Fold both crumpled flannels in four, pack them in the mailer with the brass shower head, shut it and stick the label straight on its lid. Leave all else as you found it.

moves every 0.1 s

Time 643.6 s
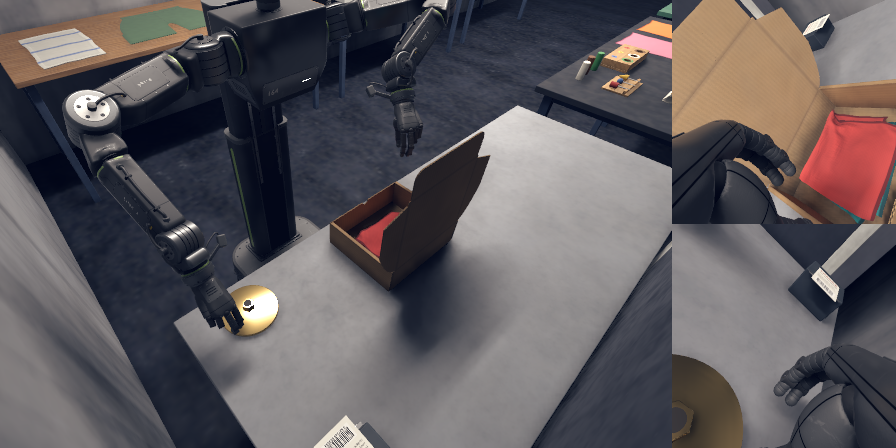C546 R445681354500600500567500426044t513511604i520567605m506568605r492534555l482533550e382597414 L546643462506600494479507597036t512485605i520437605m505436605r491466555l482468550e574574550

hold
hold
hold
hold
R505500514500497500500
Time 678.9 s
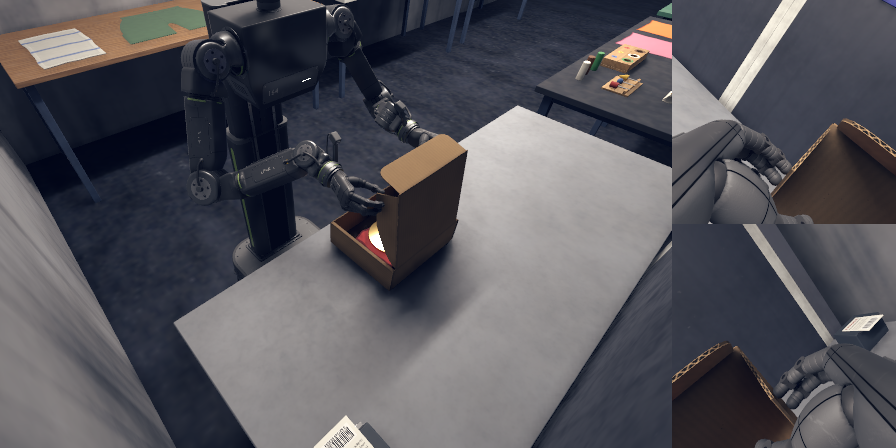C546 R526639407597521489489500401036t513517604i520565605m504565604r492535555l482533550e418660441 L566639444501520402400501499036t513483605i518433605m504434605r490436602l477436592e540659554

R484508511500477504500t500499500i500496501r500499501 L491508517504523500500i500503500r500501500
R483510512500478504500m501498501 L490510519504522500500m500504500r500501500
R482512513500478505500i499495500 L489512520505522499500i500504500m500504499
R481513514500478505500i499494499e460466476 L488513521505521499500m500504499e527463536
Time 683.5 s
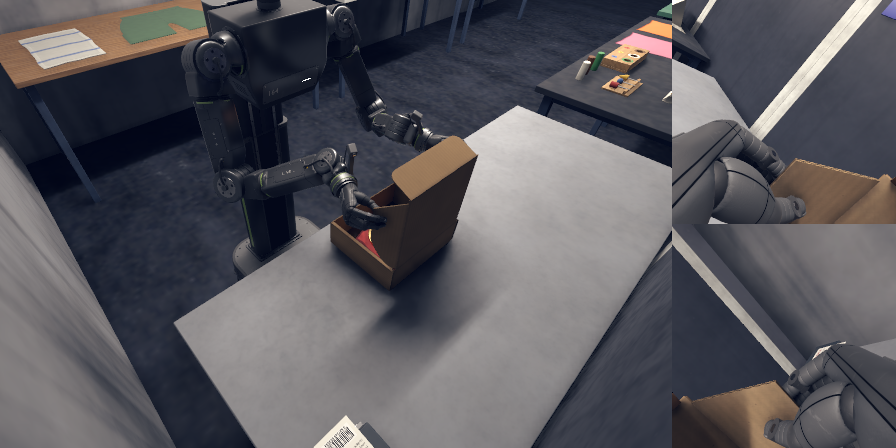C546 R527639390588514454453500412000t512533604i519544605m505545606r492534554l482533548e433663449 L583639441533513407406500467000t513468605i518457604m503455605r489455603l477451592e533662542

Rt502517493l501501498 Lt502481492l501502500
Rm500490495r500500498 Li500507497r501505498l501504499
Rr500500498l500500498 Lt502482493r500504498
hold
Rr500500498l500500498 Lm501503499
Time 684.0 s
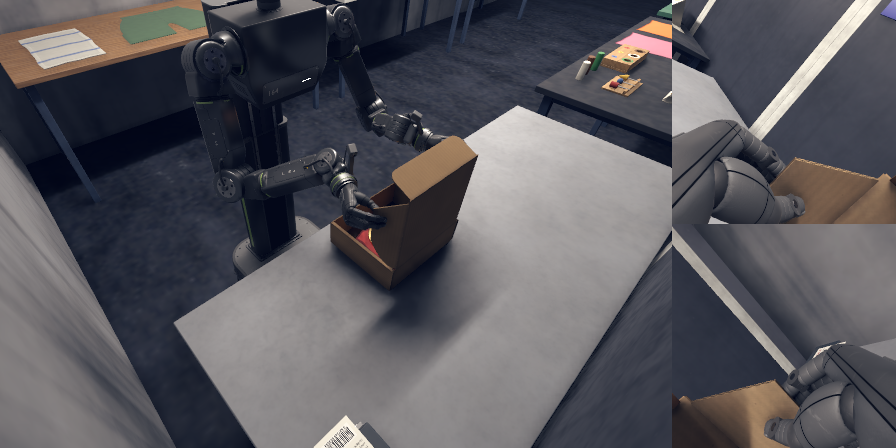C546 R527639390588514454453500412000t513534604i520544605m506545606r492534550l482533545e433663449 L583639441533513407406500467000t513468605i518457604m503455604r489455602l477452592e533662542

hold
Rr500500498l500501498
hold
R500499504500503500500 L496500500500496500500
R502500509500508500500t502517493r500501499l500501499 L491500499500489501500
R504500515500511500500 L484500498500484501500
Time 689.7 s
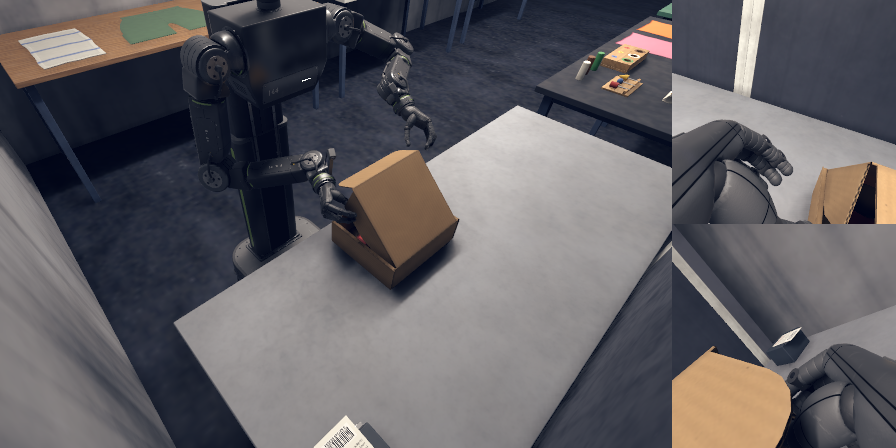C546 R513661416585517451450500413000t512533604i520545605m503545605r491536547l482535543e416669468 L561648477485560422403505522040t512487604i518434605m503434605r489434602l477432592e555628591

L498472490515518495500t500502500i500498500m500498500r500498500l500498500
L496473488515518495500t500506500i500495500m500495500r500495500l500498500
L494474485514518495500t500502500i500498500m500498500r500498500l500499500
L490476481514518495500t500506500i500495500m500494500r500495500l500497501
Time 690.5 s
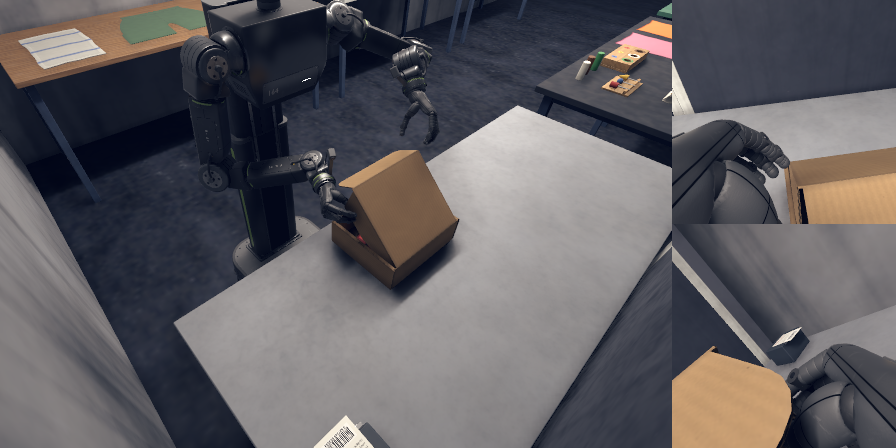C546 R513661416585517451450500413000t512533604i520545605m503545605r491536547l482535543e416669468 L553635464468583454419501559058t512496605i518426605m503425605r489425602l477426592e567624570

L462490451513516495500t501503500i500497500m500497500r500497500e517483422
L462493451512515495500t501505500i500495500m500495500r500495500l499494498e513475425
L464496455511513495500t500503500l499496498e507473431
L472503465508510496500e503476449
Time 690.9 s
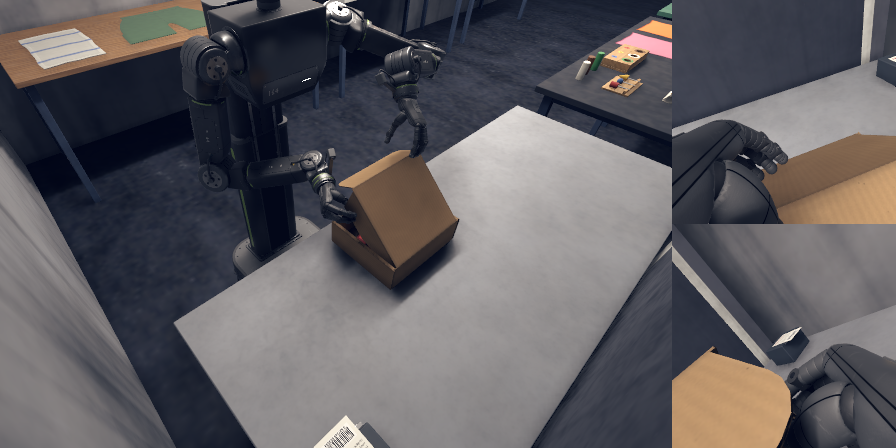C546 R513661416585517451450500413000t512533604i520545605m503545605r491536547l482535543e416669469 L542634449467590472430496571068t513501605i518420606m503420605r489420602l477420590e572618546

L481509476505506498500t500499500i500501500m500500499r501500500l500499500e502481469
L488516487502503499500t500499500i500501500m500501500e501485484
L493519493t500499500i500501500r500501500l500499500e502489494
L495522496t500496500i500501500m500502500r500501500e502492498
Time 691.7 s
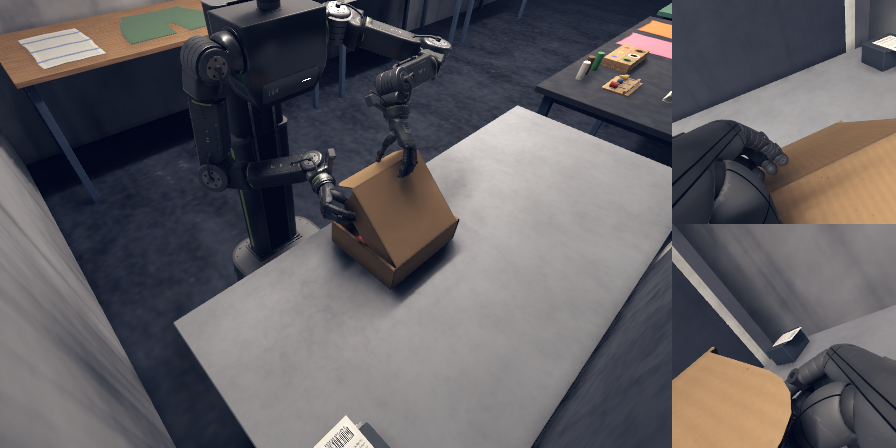C546 R513661416585517451450500413000t512533604i520545605m503545605r491536547l482535543e415669469 L537644443467591476432495574065t513500605i518422606m503422605r490420602l477421590e573610537

hold
Rt499516493
hold
Rt499508497i499496498m501494497
Rt501500500i500499500m500499500
Rt500499500i500501500m500501500
R500500501t500499500i500502500m499502500
Rt500498500i500502500m499502500
Rt500498500i500503500m499503500
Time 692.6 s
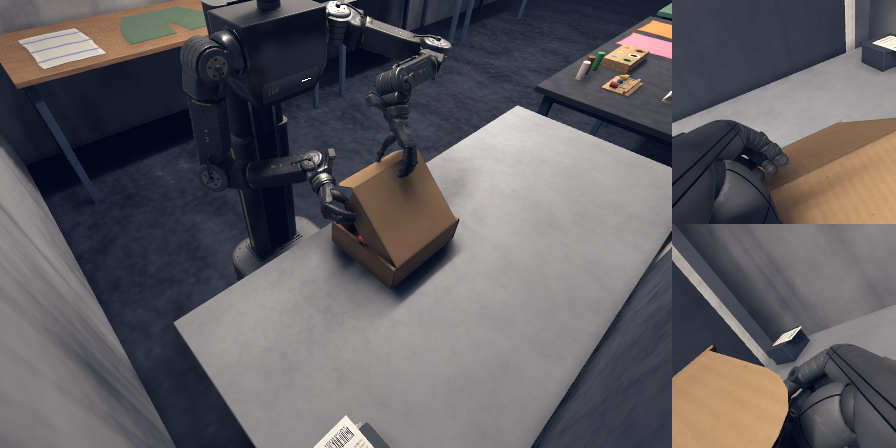C546 R513661416585518451450500413004t513531604i520548605m503547606r491536547l482535543e415669469 L537644443467591476432495574065t513500605i518422606m503422605r490420602l477421590e573610537

Rt500494500i500507500m500508499r500499503l500499503
Rt500494500i500508500m501509499
Ri500505500m502505500r500498506l501498505
Rr500500503
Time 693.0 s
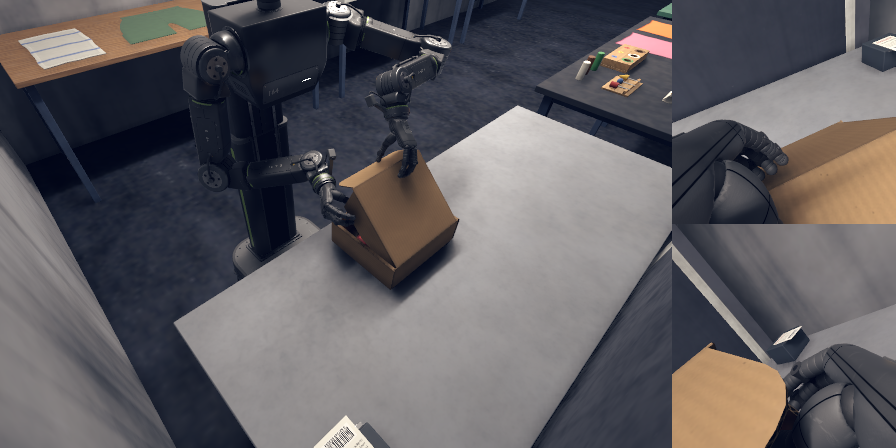C546 R513662416586518451450500413017t512526604i520555605m503555605r491535550l481534545e415669469 L537644443467591476432495574065t513500605i518422606m503422605r490420602l477421590e573610537

R493500506i499499500m501499500r500500503l500500502
R484502515m501499500l500500501
R474502521499500501500r500500502l500500501
R468501521497499502500
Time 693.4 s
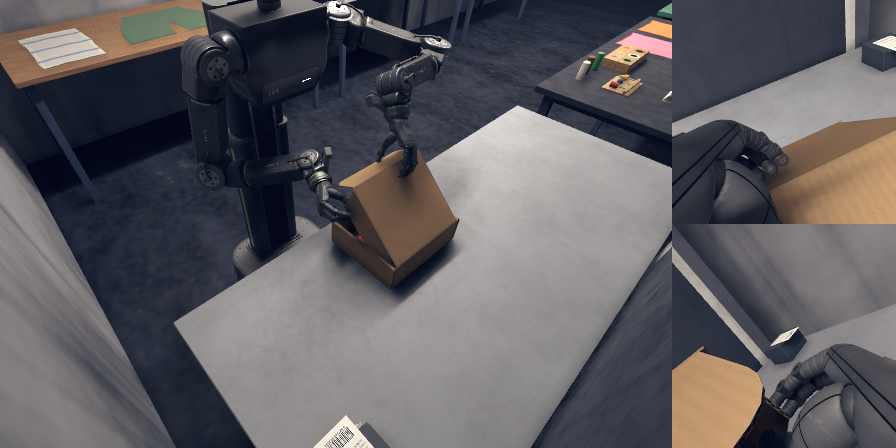C546 R510662420585518451450500413018t512524604i520554605m505555605r491535554l482533549e411669471 L537644443467591476432495574065t513500605i518422606m503422605r490420602l477421590e573610537

R464499511494497505500l501500501
R462497496491495509500r500499501e456487485
R463494483487494513500e454482473 L499500500
R466493477486494515500e457479467 L499501500499500499500r500501500
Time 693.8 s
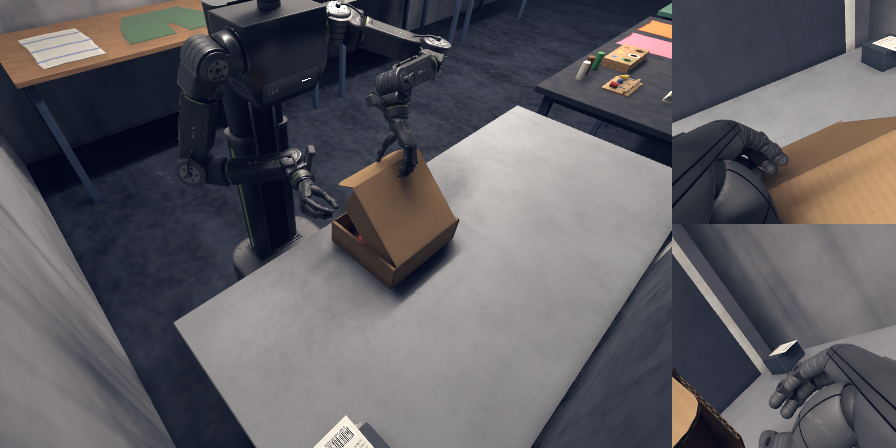C546 R498662421586521453455489412018t512524604i520554605m505555605r491534555l482533550e398666468 L537644443467591476432495574065t513500605i518422606m503422605r490420602l477421590e573610537

R471493476485493516500t500499500i500501500 L499502501498500498500
R477494478485493516500 L498503502497500497500
R482494479484493516500m500501500 L498503503496500497500t500497500m500501500l499500500
R486495481485493516500 L498504503495500496500t500492500i500503500m500502500r500502500
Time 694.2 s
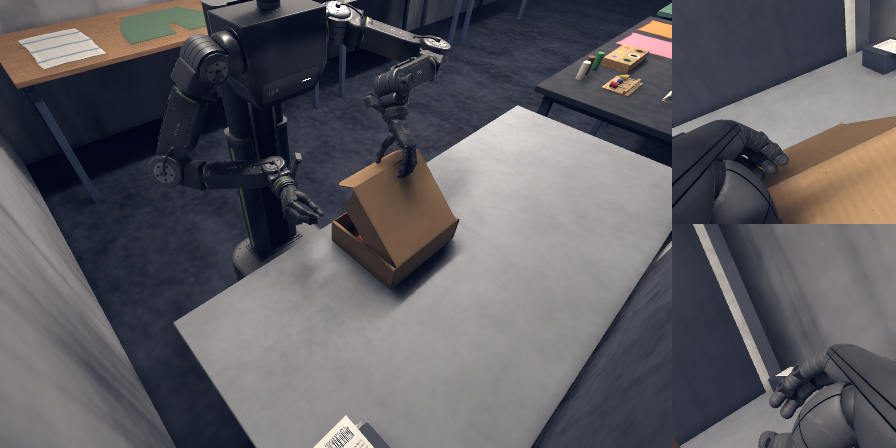C546 R491660414585528456464469412019t512524604i520555605m505555605r491534555l482533550e386658458 L537644443469591474432498574065t513500605i518422606m503422605r490421602l477421590e573611538

R488495481485493516500t500499500i500501500m500501500 L498505503495500495500r500502500l500504501
R490495482485493516500 L497505503495501495500t500501500i500501500m500501500l500499500
R491496483485493516500m500501500 L497506503494500495500m500501500r500502500
R492496484485494516500e487477475 L497506503494500495500m500501500r499502501
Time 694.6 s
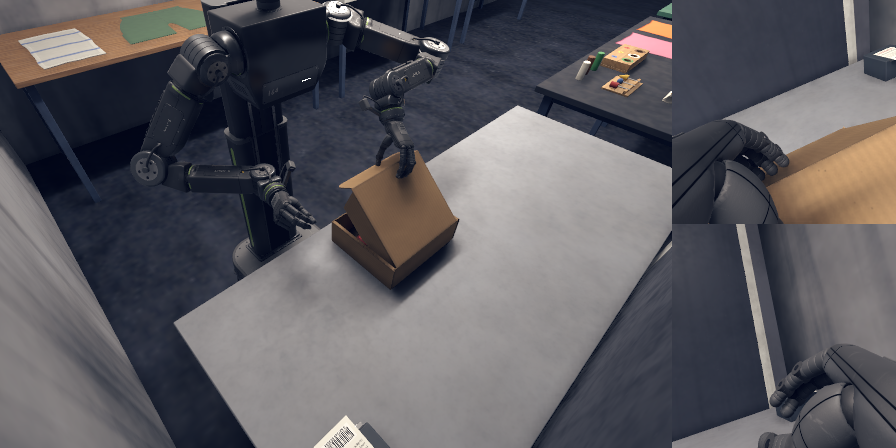C546 R486659407583536457481447417021t512523604i520556605m505556605r491534555l482533550e380651450 L536646444474591468433507574061t513497605i518424606m503423605r490422602l477424591e573613540

R493496486485494516500 L497507504492500494500i500501500m500502500r499503501l500499500
R495496489485494515500 L497508504492500493500t500499500i500499500m500501500r500502500
R496497492486493514500 L496510505490500491500t500492500i500503500m500502500r500501500l500501500
R498498495487494514500 L496512505489500490500t500491500
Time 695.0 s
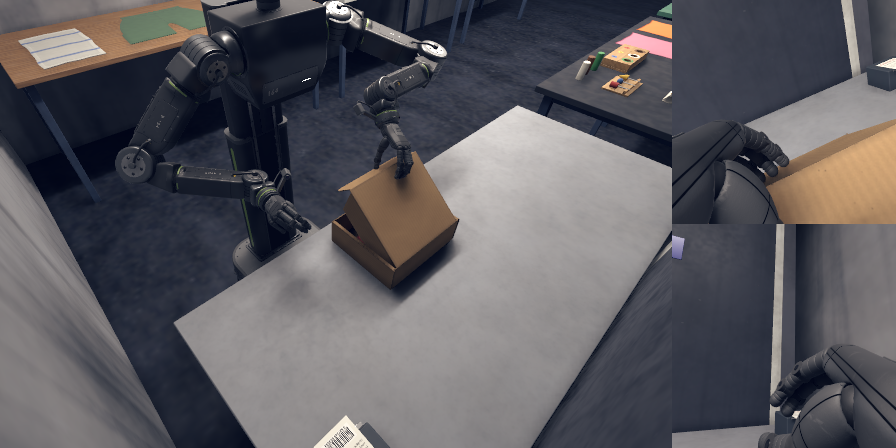C546 R485658403580542456494434425021t512523604i520556605m505557605r491534555l482533550e377644443 L536648444480590462434516573061t513497605i518424606m503424605r489424602l477423591e572617542

R499498498488494514500 L496513505487500489500i500504500m500502500r500501500l500502501
R500499499488494513500 L496515505487500488500t500493500i500504500m500504500l500506501
R500499501487494513500 L496515505486500488500m500505500r500502500e492521510
R500499501487494514500 L496516505486500488500t499494500i500503500r500502500l500505500e492521510
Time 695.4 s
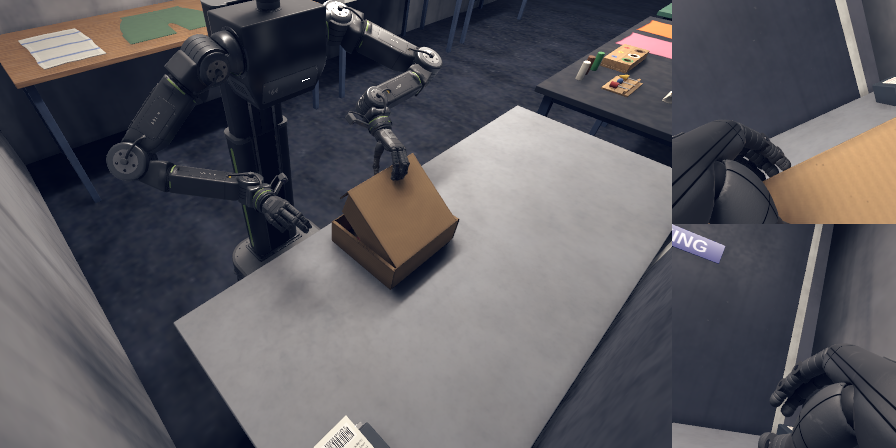C546 R484658402575548455512423437021t512523604i520556605m505557605r491534555l482533550e375640440 L535652446492585448438537569051t514491605i518429606m503427605r490424602l477428592e570624545

R500499501487494514500 L496516505486500489500t499493500i500503500m500504500l500499500
R500498501487494514500 L496516505487500489500m500504500l499500500
R501499501488494513500 L496516505488500489500t500493500i500503500m500504500r500501500
R501499501488494513500 L496516504489500490500t500494499m500504499l499500500
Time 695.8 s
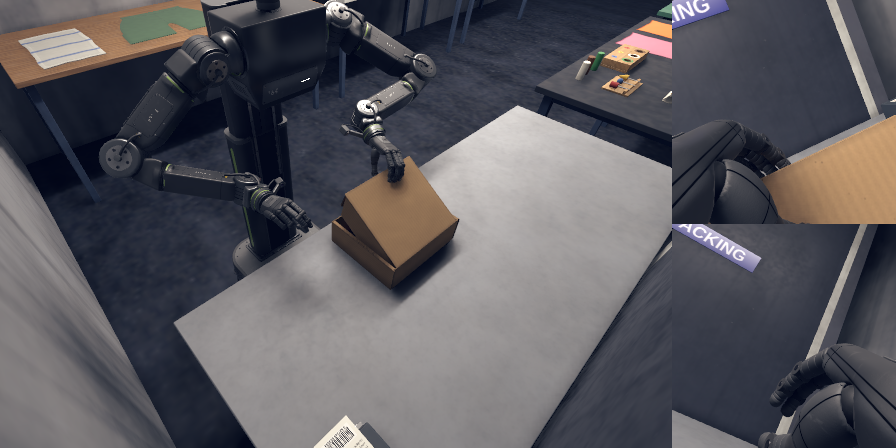C546 R484658402571552453526418448021t512523604i520556605m505557605r491534555l482533550e374636437 L534656446501578438442552563047t513489605i518431606m503429605r490425602l477428592e567630548

R501499501490495510500 L497514504491500492500t500494499i500503499m500505499r500501500
R500499501 L498509502494500495500t500494499i500503500m500504500r500501500l501500500
R500499501497499503500 Li500503500
Lt500496500i500502500r500501500
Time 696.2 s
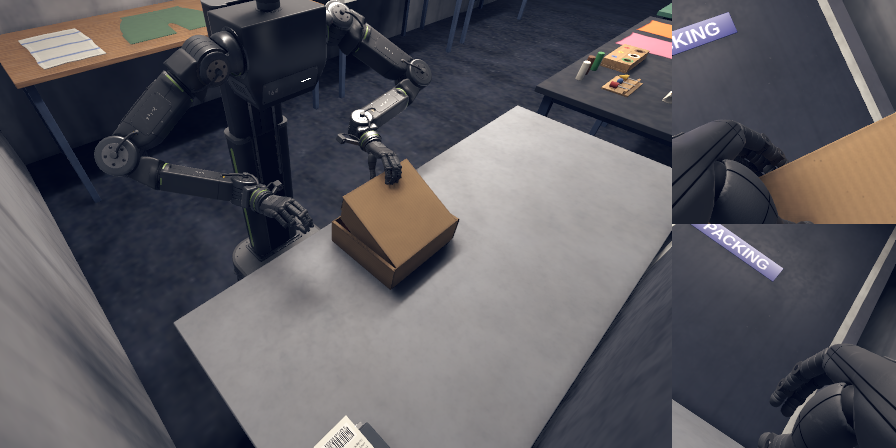C546 R484658402568555451537417459021t512523604i520556605m505557605r491534555l482533550e373633435 L533660447508571431448562558044t513487604i518432605m503430605r490427602l477428592e565634550

Lt500498500m500503500
Lt500499500i500501500
L500501500m500502500
L499505502498500499500t500499500i500501500m500501500
L498509503497500497500t500499500i500499500m500499500
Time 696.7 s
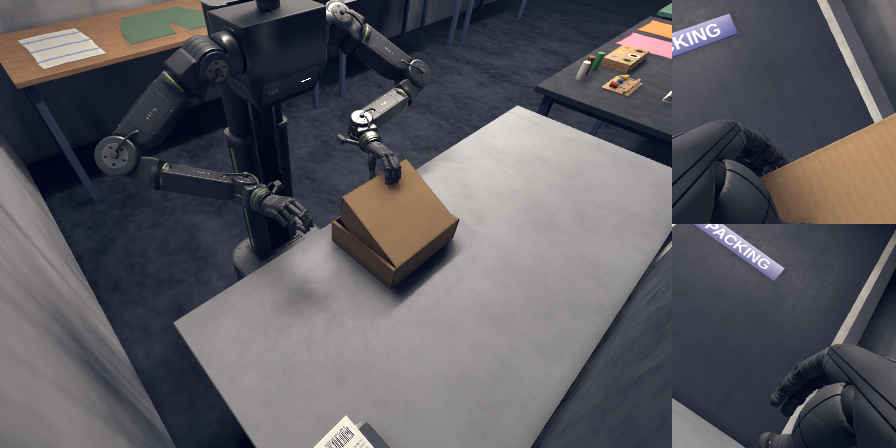C546 R484658402567555451538417459021t512523604i520556605m505557605r491534555l482533550e373633435 L533660447508571430448563558045t513489604i518432605m503430605r490427602l477428592e565635550

L497513504496500496500r500501500l500501500
L497515504496500496500t500499500i500501500m500501500r500503500l500502500
L497515504i500501500m500501500e495507501
L497515504498500498500t499500500r499500500e495506500
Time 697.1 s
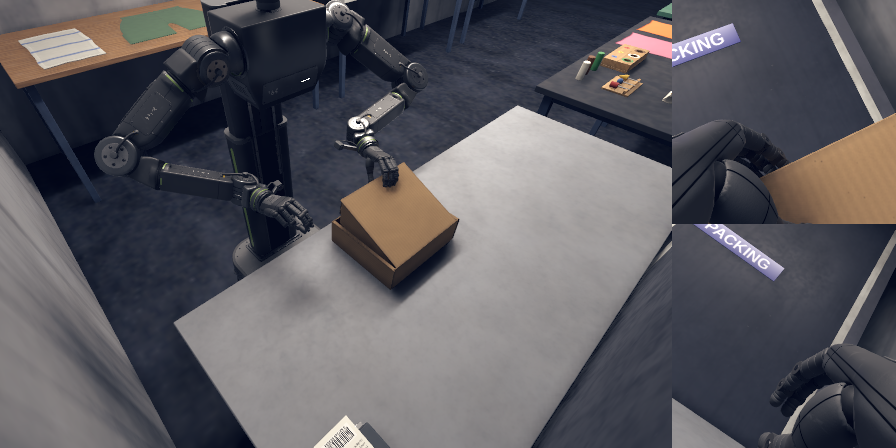C546 R484658402568555451538417459021t512523604i520556605m505557605r491534555l482533550e373633435 L532664448511568427450567555046t514489605i518432605m503429605r490428602l478430592e563637551

L497514504t499493500i500503500m500501500r500501500l499504500e496505500
L497514503500500501500r500501500l500503500e496505500
L497512503502500502500t500498500i500501500r500501500l500501500
L497510504504500504500t501501500i500499500m500499500l500499500
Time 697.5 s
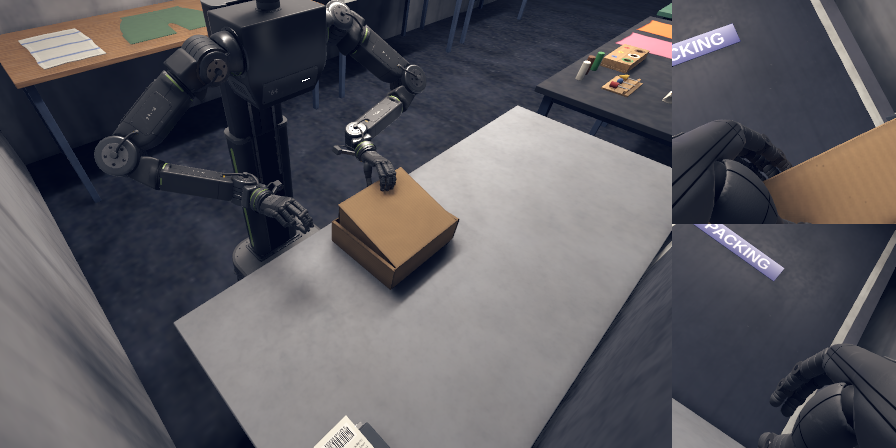C546 R484658402568555451537417459021t512523604i520556605m505557605r491534555l482533550e373633435 L531668449511567427451568555045t513488605i518433605m503429605r490428602l477431592e562639552

L497507504505500505500t501502500i500498500r500499500l500498500
L497506504506500506500i500499500m500500501r500501500l500499500
L497505504507500506500i500499500m500499500r501500500l500499500
L497505504507500506500t500503500i500497500m500498500r500498500l500497500
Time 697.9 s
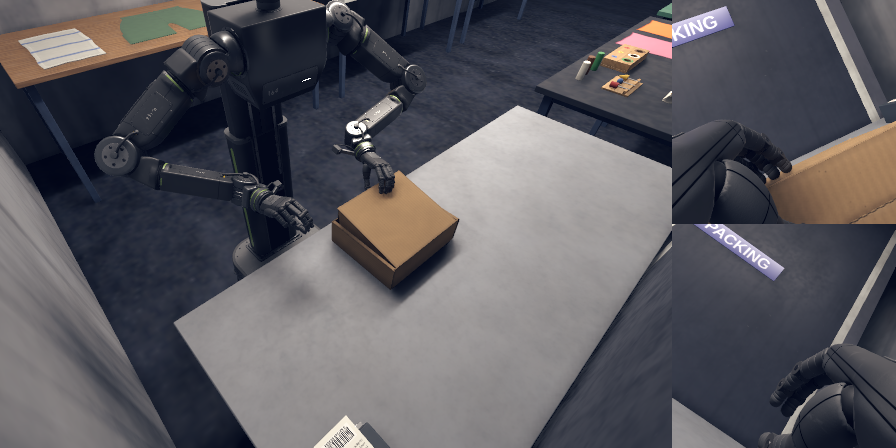C546 R484658402567555451537417459021t512523604i520556605m505557605r491534555l482533550e373633435 L530671450507572431447561559048t514490605i518431605m503427606r490426602l477429592e562639552

L496506505508500507500t500507500i500493500m500494500r500494500l500493499
L496509505508500507500t499504500i500497500m500498500r500498500l500497500
L496510504509500508500t499506500i500495500m500494500r500495500l500496499
L497511504508500507500
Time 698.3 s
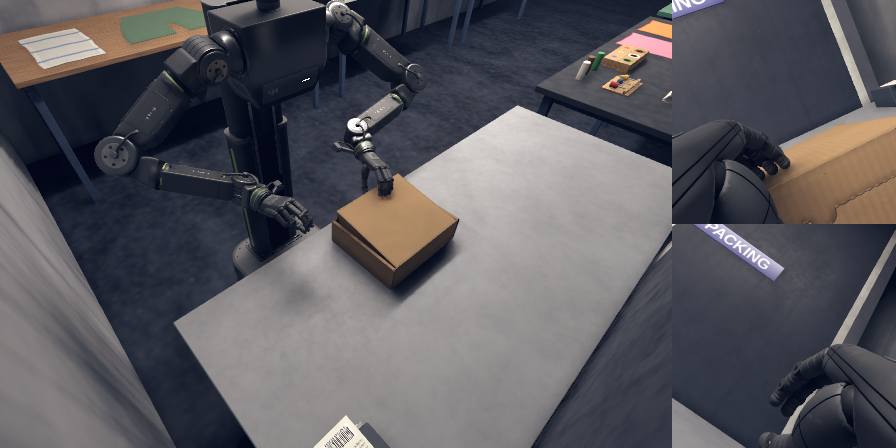C546 R484658402568555451537417459021t512523604i520556605m505557605r491534555l482533550e373633435 L529674452501578438443552564059t513496605i518426606m504421605r490420602l477424591e562638552

L498511503507500506500
L499512503505500505500l499499500
L499512502504500504500m500501500e500499497
L499511501503500503500r499502501
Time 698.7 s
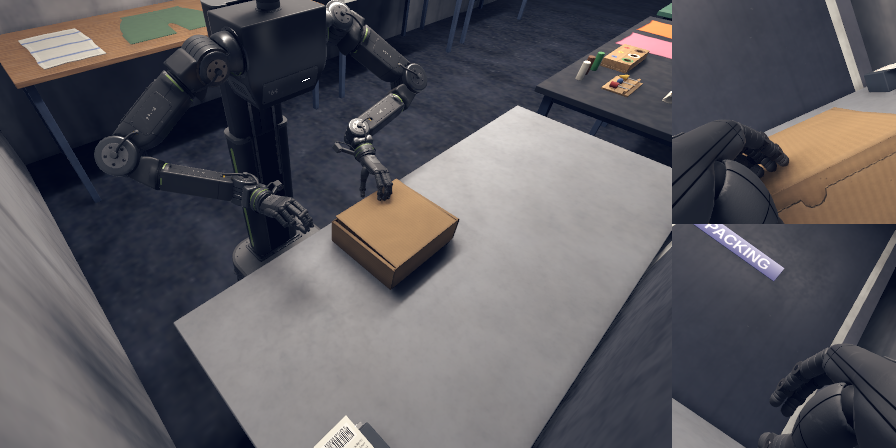C546 R484658402568555451537417459021t512523604i520556605m505557605r491534555l482533550e373633435 L528677453497582443440544566065t513499605i518423606m504418605r490417602l477421590e562638552

L499508501m499502500
Lr499503501
Lm500502500r499504501
hold
Lm500503500r499505500
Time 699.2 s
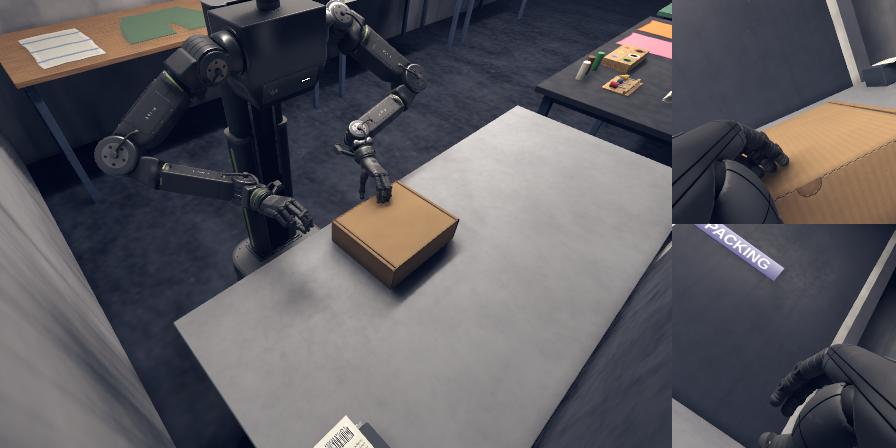C546 R484658402568555451537417459021t512523604i520556605m505557605r491534555l482533550e373633435 L528679453496583444439542567065t513499605i518423606m503420605r489417602l476421590e562638551

hold
L500496501501500501500r499506500
L499489502
L503478504502502504500r500506501
L508467507504505508500m500501500r500502501
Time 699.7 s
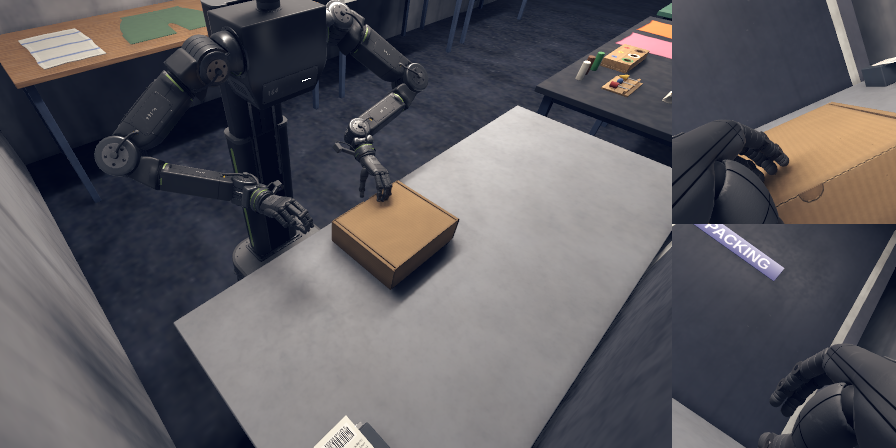C546 R484658402567555451537417459021t512523604i520556605m505557605r491534555l482533550e373633435 L528678453495583445439541568064t513499605i518423606m503422605r489422602l476421590e563637551

L517460508506508512500t500501500r501502500l500501500e524457517
L525459506507510514500t500496500i500502500m500501500e526448520
L535464502507510515500t500500499i500501500m500502500l500501500
L545471497506510514500t500497500i500504500m500505500r500505500l500505501
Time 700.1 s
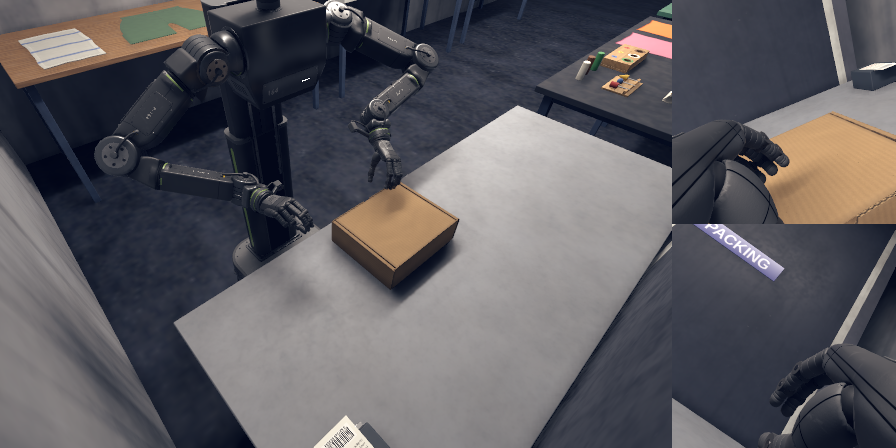C546 R484658402568555451537417459021t512523604i520556605m505557605r491534555l482533550e373633435 L534665455478585453441527576061t513497605i518424606m503423605r490425602l477423591e570622557

L553476493506509513500t500493500i500509500m500510500l500508501
L558479490505509512500t500498500i499500500m501500500l500504501
L557481489505508512500t500493500i500501500m500500499r500503500l500502500
L552483490504506511500t500498500i500503500m500505500r500504500l500505500e508451488
